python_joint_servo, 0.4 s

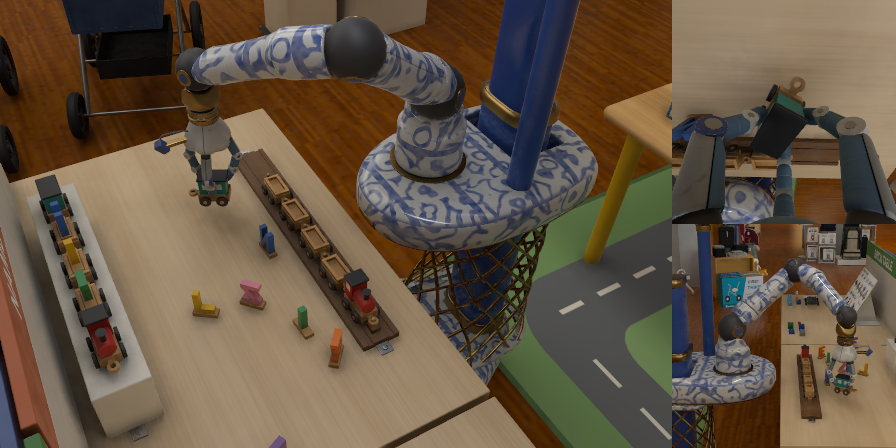R joints -31 50 -71 106 53 65 58, 483 -139 904, 0 0 -100, -47 -88 0, 40, tips 0 -30 147, 24 14 146, -23 14 146. Torso joints 503. Base. Camera 765 905 1796, -34 -63 -70, -88 47 0
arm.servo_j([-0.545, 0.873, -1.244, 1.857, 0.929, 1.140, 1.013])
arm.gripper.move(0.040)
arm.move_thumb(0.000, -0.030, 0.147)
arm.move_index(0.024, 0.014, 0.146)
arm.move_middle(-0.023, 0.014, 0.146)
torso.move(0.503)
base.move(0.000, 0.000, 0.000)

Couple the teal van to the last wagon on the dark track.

arm.servo_j([-0.488, 0.704, -1.175, 1.929, 0.757, 1.055, 0.361])
arm.gripper.move(0.025)
arm.move_thumb(0.000, -0.023, 0.145)
arm.move_index(0.023, 0.010, 0.145)
arm.move_middle(-0.022, 0.009, 0.145)
torso.move(0.505)
